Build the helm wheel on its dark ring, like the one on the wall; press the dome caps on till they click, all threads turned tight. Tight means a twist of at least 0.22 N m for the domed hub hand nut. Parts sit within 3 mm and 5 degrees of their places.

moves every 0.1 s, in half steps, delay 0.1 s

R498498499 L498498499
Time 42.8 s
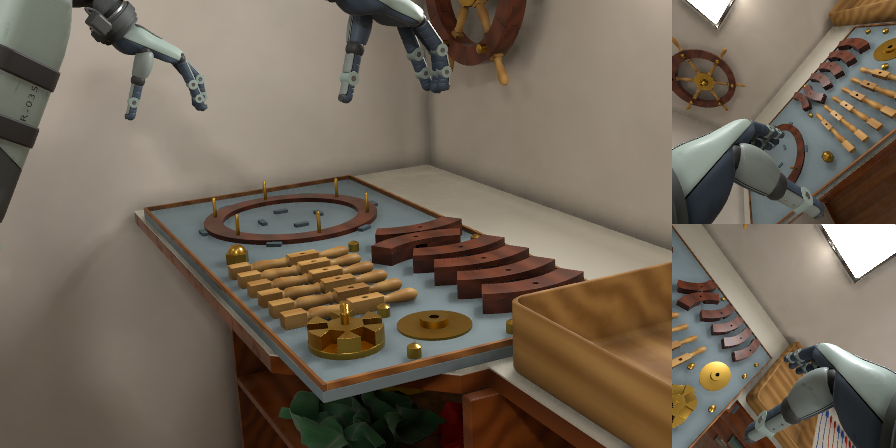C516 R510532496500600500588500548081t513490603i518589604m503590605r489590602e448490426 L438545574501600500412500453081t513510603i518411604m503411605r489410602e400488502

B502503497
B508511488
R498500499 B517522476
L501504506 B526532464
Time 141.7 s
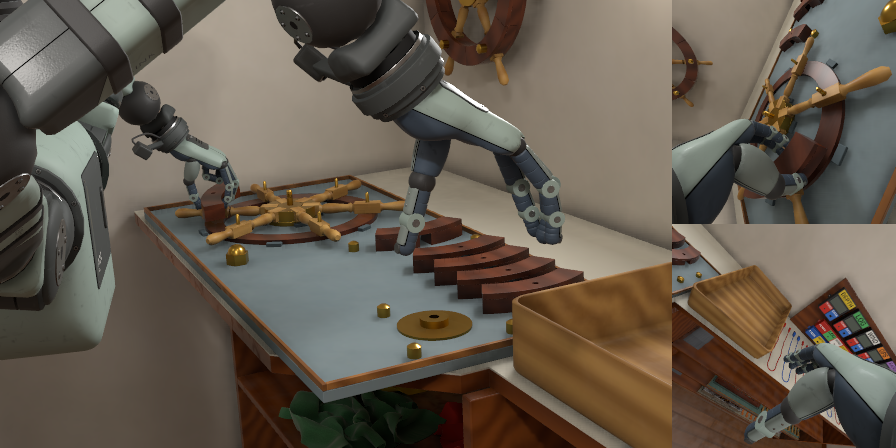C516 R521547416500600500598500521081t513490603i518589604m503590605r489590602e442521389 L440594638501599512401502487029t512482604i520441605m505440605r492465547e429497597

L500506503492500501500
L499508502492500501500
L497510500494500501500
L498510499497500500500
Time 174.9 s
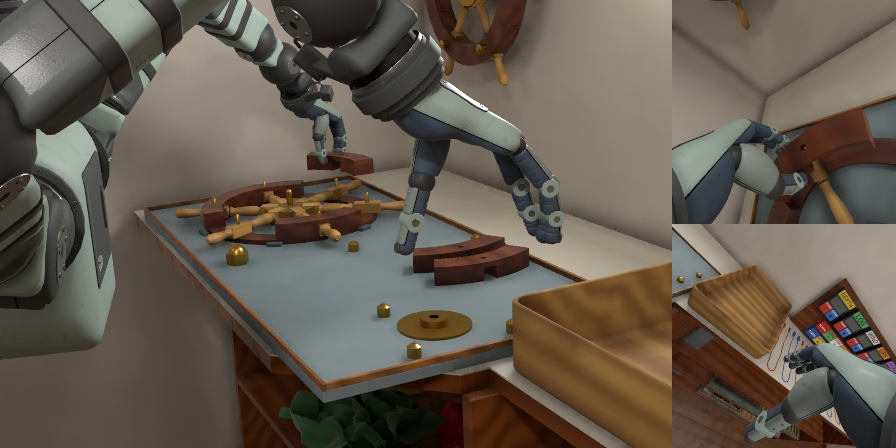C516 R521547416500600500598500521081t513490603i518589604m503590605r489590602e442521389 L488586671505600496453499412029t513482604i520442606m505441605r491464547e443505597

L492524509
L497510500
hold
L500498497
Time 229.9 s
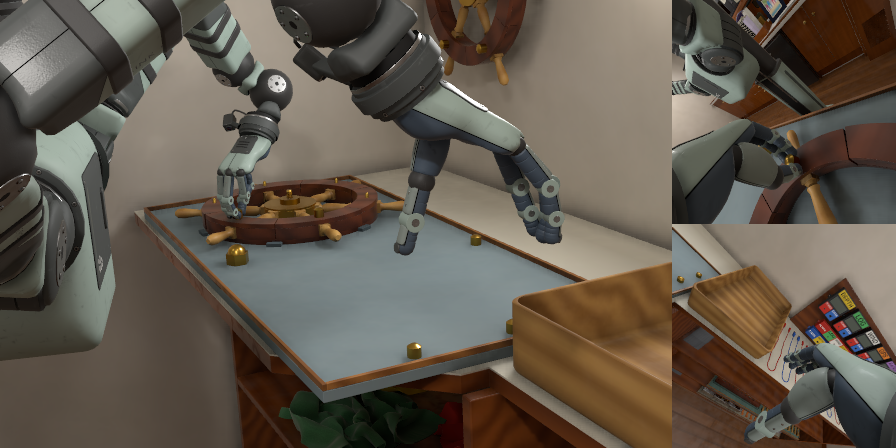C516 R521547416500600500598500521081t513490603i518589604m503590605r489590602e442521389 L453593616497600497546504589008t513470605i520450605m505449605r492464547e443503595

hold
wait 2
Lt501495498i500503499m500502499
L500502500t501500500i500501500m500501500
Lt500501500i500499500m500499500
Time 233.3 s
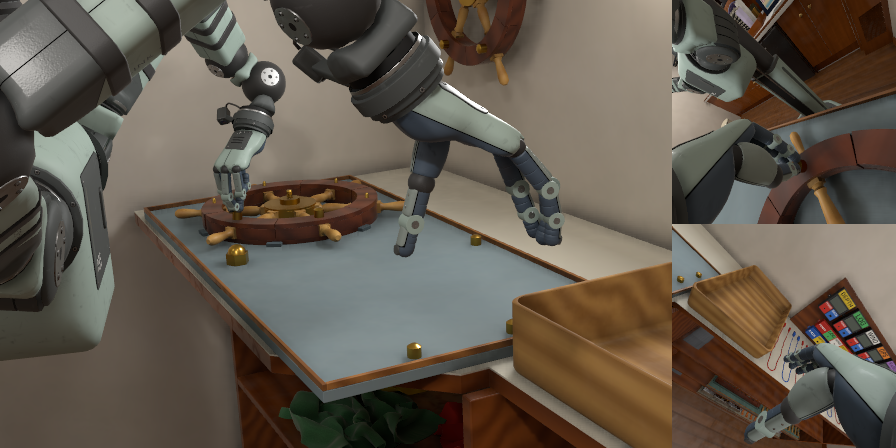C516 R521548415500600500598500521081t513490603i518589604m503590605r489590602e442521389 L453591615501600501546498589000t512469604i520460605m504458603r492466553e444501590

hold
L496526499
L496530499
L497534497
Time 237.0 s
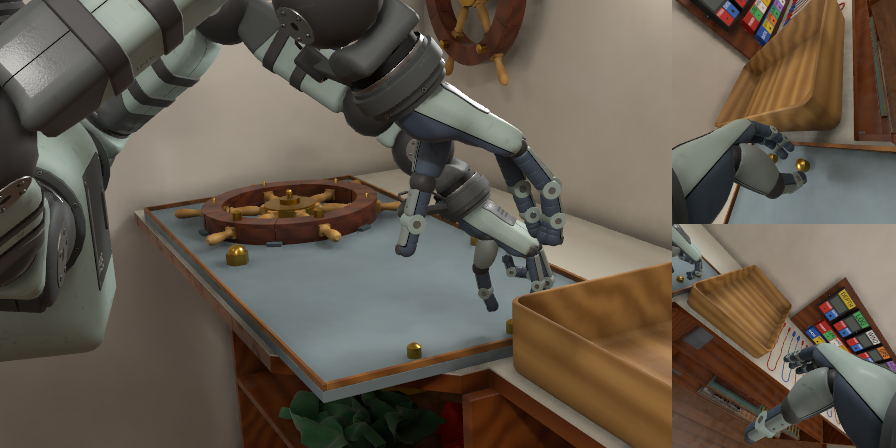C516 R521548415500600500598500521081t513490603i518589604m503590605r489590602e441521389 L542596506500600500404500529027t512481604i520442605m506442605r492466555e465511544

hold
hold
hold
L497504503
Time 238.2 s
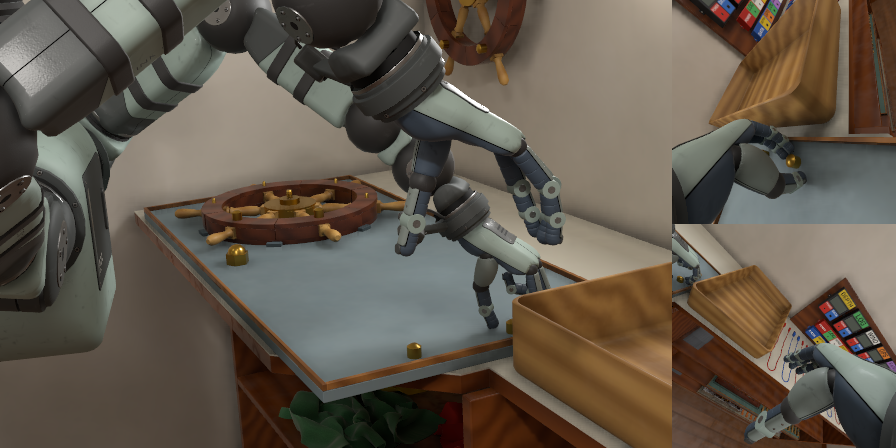C516 R521548415500600500598500521081t513490603i518589604m503590605r489590602e441521389 L542601506500600501404500530027t512481604i520442605m506442605r492466555e466514544

hold
Lt500497500i500502500m500503500
Lt500495500i500504500m500505500
hold
Lt500496500i500504500m500505500
Lt500496500i500504500m500505500
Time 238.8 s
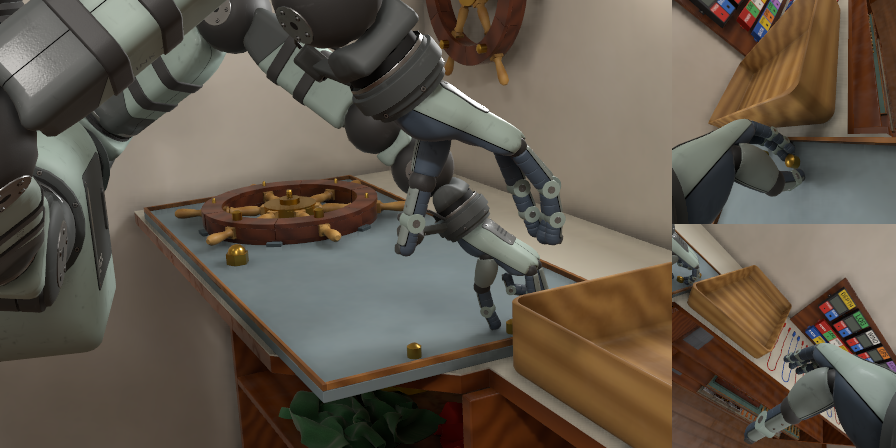C516 R521548415500600500598500521081t513490603i518589604m503590605r489590602e441521389 L542601506500600501405500530018t513476604i520445605m506446605r492466555e466514544

Li500504500m500505500
Lt500496500i500504500m500505500
Lt500501500i500504500m500501500
Li500504500
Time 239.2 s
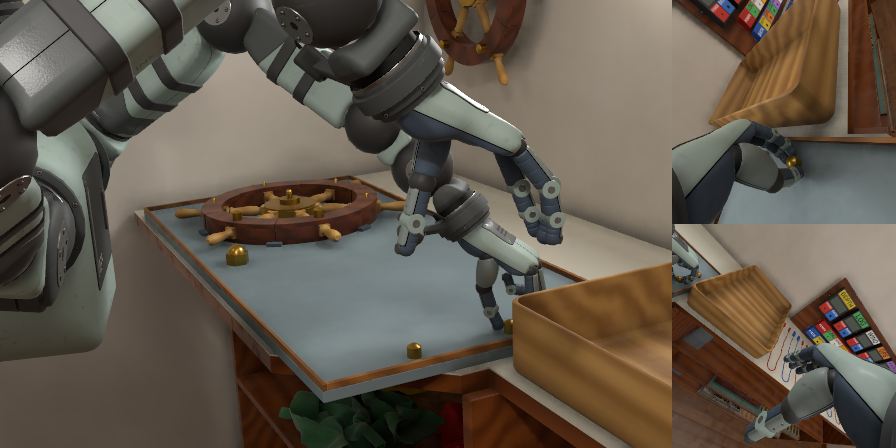C516 R521548415500600500598500521081t513490603i518589604m503590605r489590602e441521389 L542601506500600501405500530011t513474605i520449605m506450606r492466555e466513544

Lt500499500i499502500m500502499
Lt501493498m499504498
Lt501489497i499501499m499505498r500500498
L497492503t501491498m500503499
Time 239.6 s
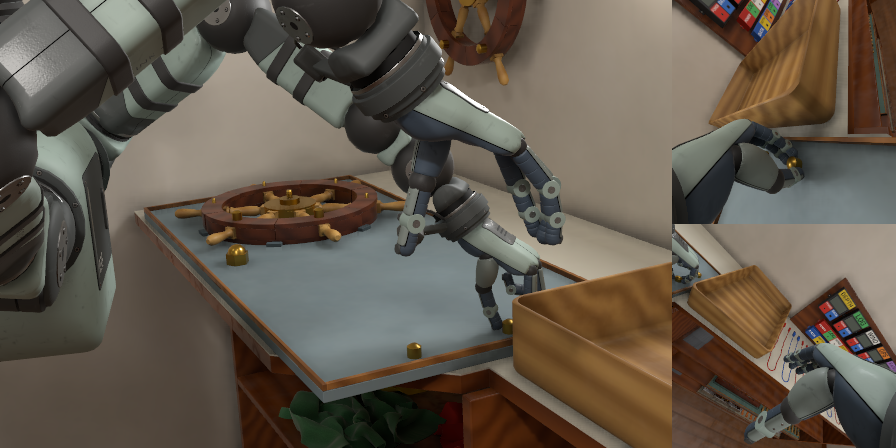C516 R521548415500600500598500521081t513490603i518589604m503590605r489590602e441521389 L542601506500600501405500530011t513474604i520451606m505451605r492466555e466513544

L496478507i499503499m500504499r500500497
L490468528
L480466561t500493498r500500498
L471472593r500500498
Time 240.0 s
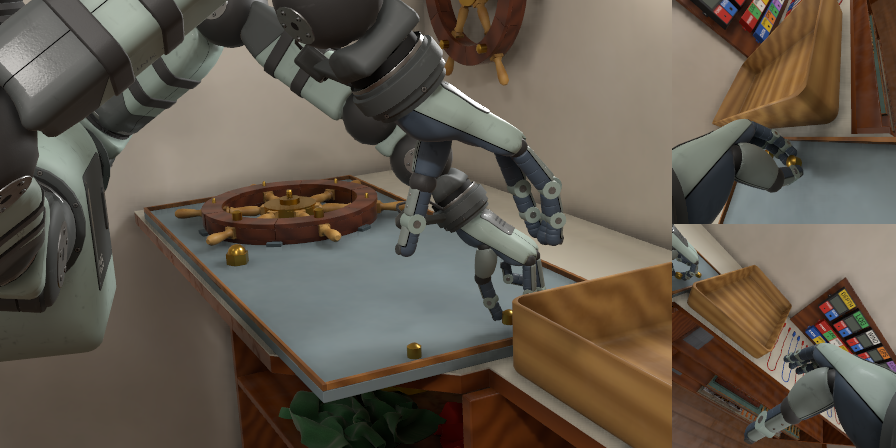C516 R521548415500600500598500521081t513490603i518589604m503590605r489590602e441521389 L541597510500600501405500530010t513473604i520450606m505451606r492466552e463509548

L465482614498500499500r500500498
L461490621i500504498r500500498
L463492623m500505498r500500498
L464492621t499492498
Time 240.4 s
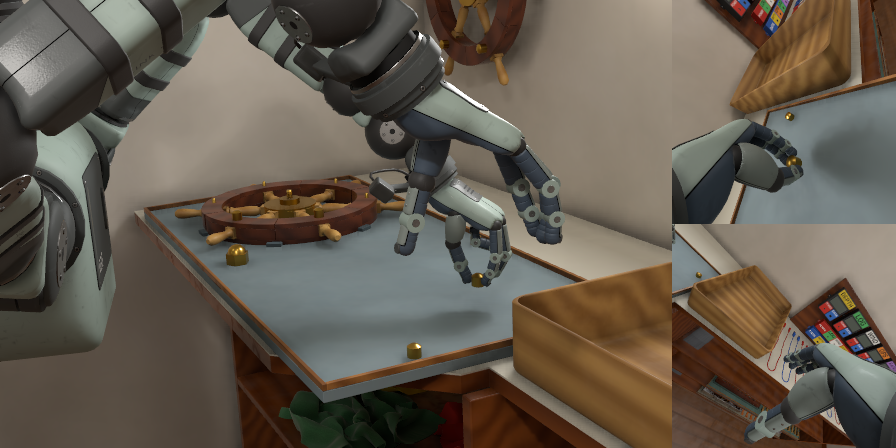C516 R521547416500600500598500521081t513490603i518589604m503590605r489590602e442521389 L534594533501600500404501530010t513473604i520450605m505451606r492466550e457501565

L461492621r500499498
L460492623501500498500
L460492623t500491497
L461492624r500499499
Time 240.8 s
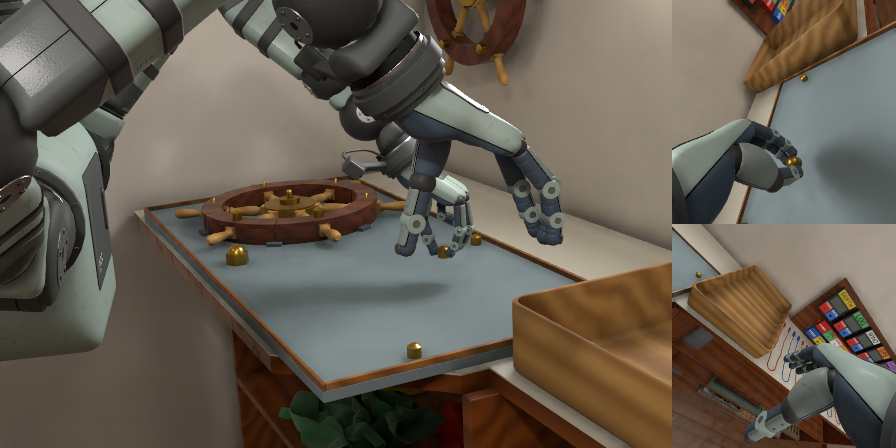C516 R521548415500600500598500521081t513490603i518589604m503590605r489590602e441521389 L526592558502600500405502530009t512473605i520451605m506452606r492465548e447499582

L463492623
L463490623
L461490621i499504499m499505497
L460492623
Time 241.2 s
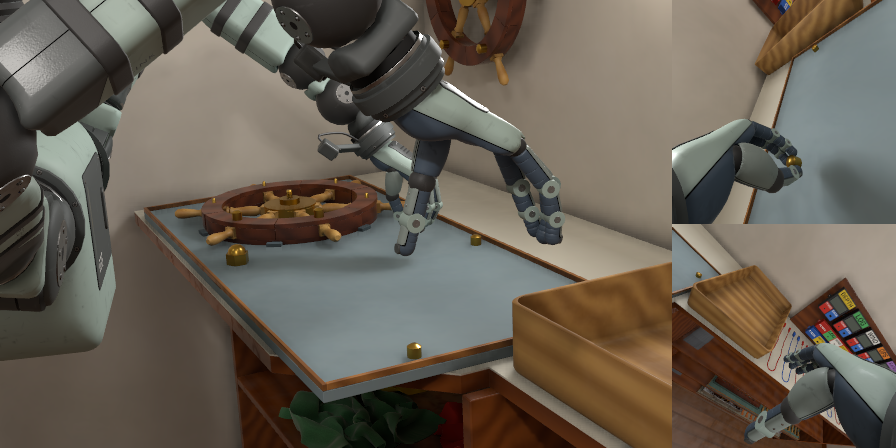C516 R521548416500600500598500521081t513490603i518589604m503590605r489590602e442521389 L518591584502600500405502530009t512472604i520450605m506452606r492464547e436500595

L460492623498500499500t501491498e451520558
L463492623m500505498e455524554
L461492621
L461490621
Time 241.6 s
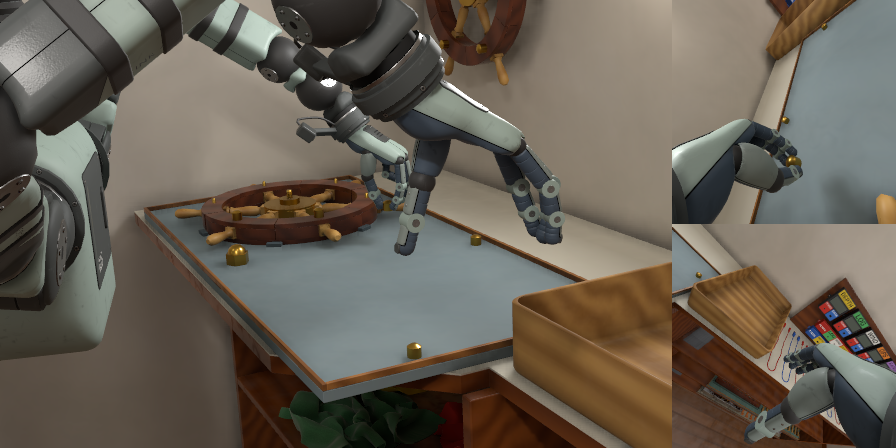C516 R521547416500600500598500521081t513490603i518589604m503590605r489590602e442521389 L510590609503600499405503530009t512472604i520450605m505452605r492464547e426504606

L462490620
L461492621
L461492621501500498500
L462492620
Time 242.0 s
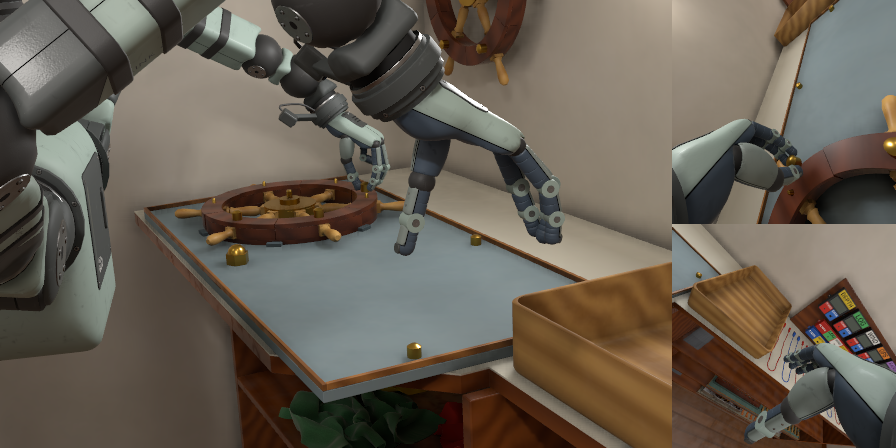C516 R521547416500600500598500521081t513490603i518589604m503590605r489590602e442521389 L502588635503600499405503530009t512472604i520450605m505452605r492464547e422511614

L461492619
L462494614
L467496605498498499500
L475504580
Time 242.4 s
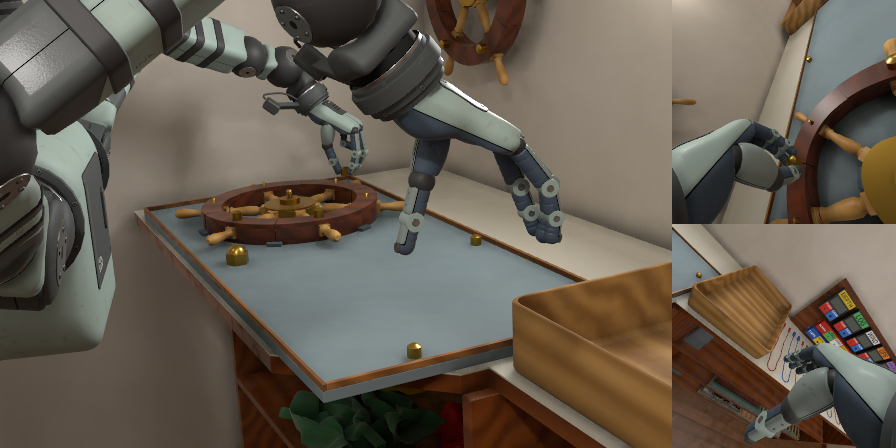C516 R521547416500600500598500521081t513490603i518589604m503590605r489590602e442521389 L494587659503600499405503530009t512472604i520450605m505452605r492464547e421522621

L483516548
L491516521
hold
hold
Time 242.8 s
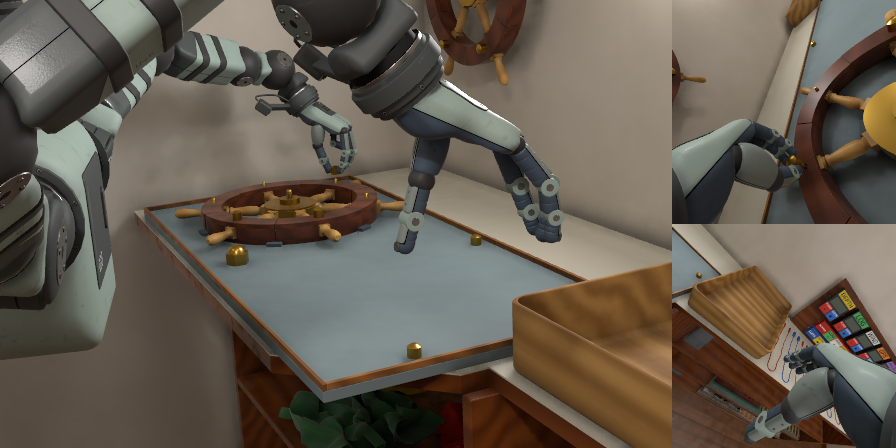C516 R521547416500600500598500521081t513490603i518589604m503590605r489590602e442521389 L491590669504600499405504530009t512472604i520450605m505452605r492464547e422529624

L500498497
hold
hold
hold
L498502496497500503500
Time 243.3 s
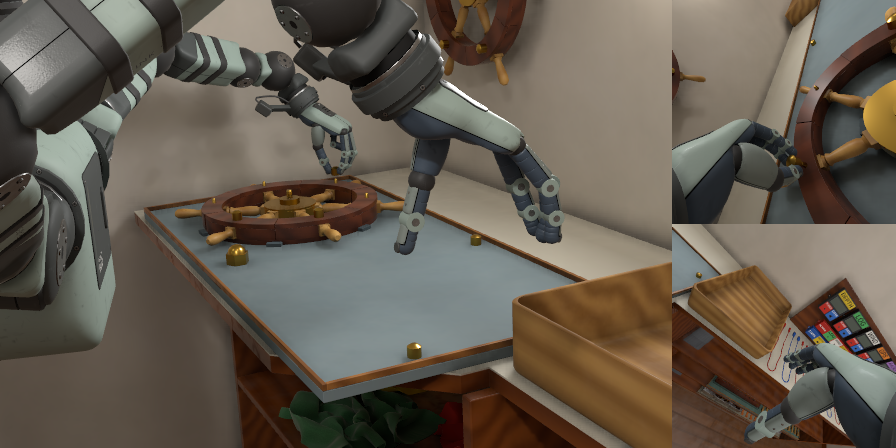C516 R521547416500600500598500521081t513490603i518589604m503590605r489590602e442521389 L492590669504600499404504529009t512472604i520450605m505452605r492464547e422529624

L498504496495500503500
L500506497
L498508499
L497506497
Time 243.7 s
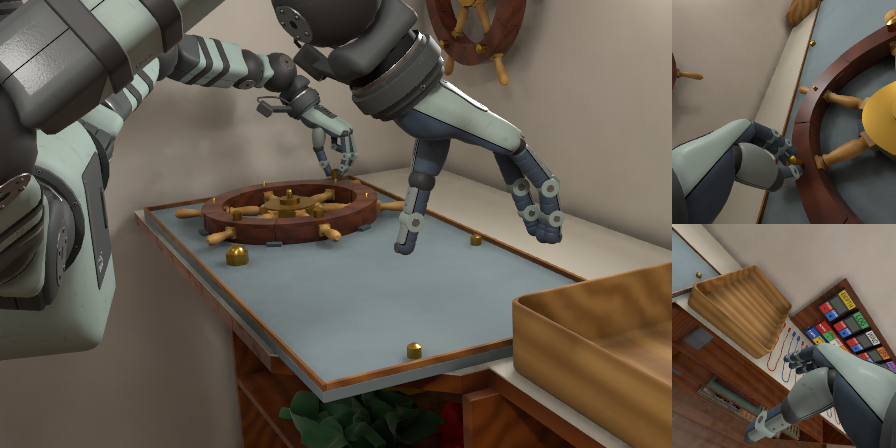C516 R521547416500600500598500521081t513490603i518589604m503590605r489590602e442521389 L492592668502600496404503529009t512472604i520450605m505452605r492464547e423530624

L497506497
L498506499
L498506499
hold
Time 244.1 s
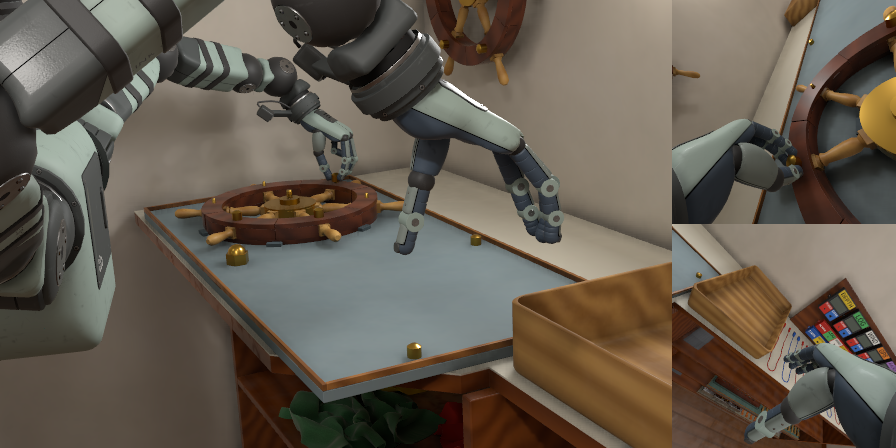C516 R521547416500600500598500521081t513490603i518589604m503590605r489590602e442521389 L492593668502600497404503529009t513473605i520450605m505452605r492464547e423531625

Lt499490497i499505499m500504499
hold
hold
hold
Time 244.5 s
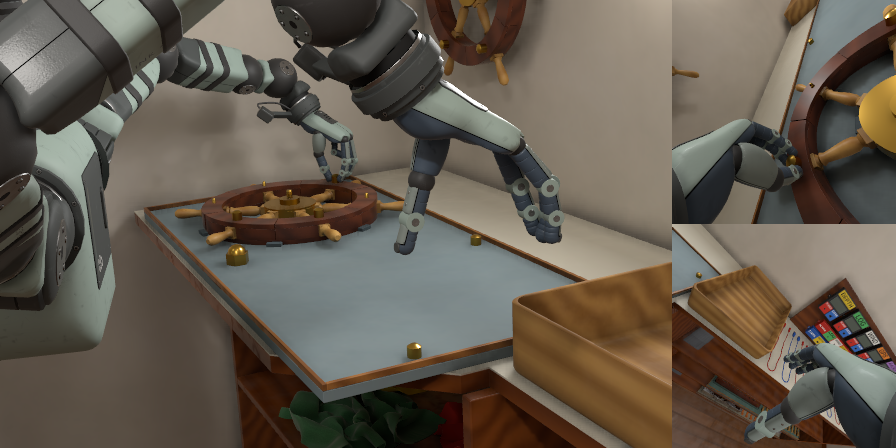C516 R521547416500600500598500521081t513490603i518589604m503590605r489590602e442521389 L492593668502600497404503529009t512472604i520451605m505452606r492464547e423531625

Lt500493498i499503499m500503498
L498502499t500498499i500501499m500501499
L498500499t500501500i500499500m500499500
hold
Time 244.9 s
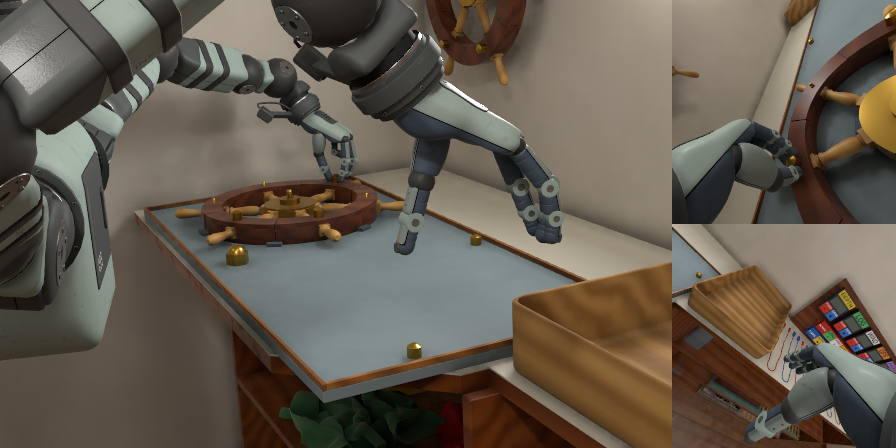C516 R521547416500600500598500521081t513490603i518589604m503590605r489590602e442521389 L492594668502600497404503529010t511473604i520451605m505452605r492464547e423531625

L498496499i500499500m500499500
L498492499t500501500i500499500m500499500
L498484499503502503500t500503500i500497500m500497500
L498476496505502504500t501507500i500493500m500492500r500501502
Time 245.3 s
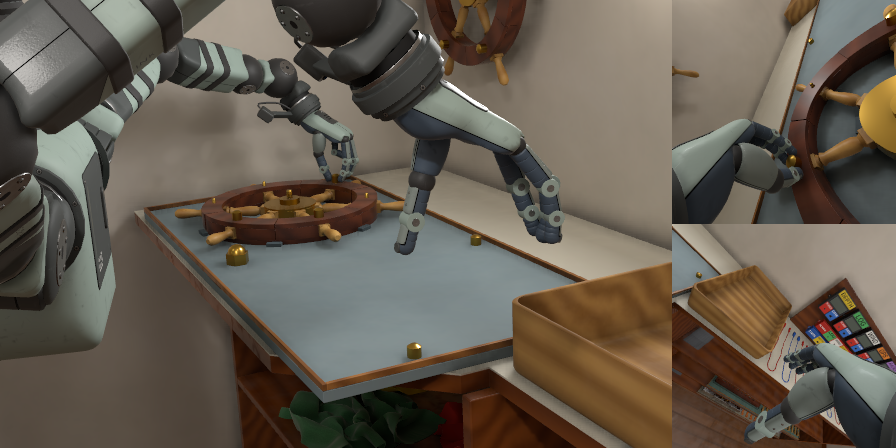C516 R521547416500600500598500521081t513490603i518589604m503590605r489590602e442521389 L492593668502600497404503529013t511475605i520449605m505450606r492464547e424530624

L498474496506502502500t501505500i500494500r500501504
L498478496504500501500t501502500r500500505
L497486497r500501505
Lr500501504
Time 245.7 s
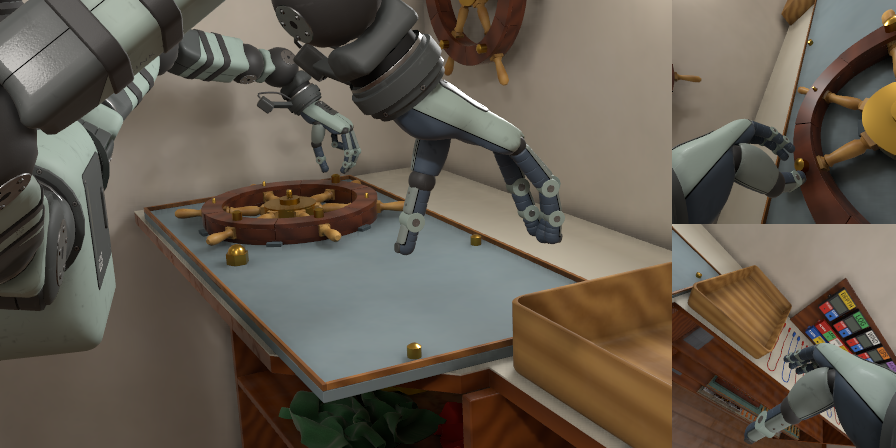C516 R521547416500600500598500521081t513490603i518589604m503590605r489590602e442521389 L492589668500600500405500530024t512479605i520443605m505443606r492465551e424527623

Lr500501503
hold
Lr500500501
Lr500500501
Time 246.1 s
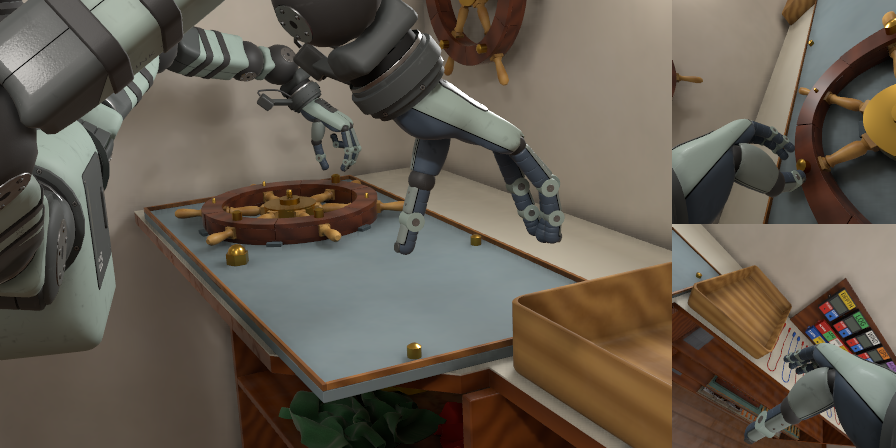C516 R521547416500600500598500521081t513490603i518589604m503590605r489590602e442521389 L492588668500600500405500530024t512479605i520443605m505442606r492466555e424527623

L498500496
hold
L498498496
hold
hold
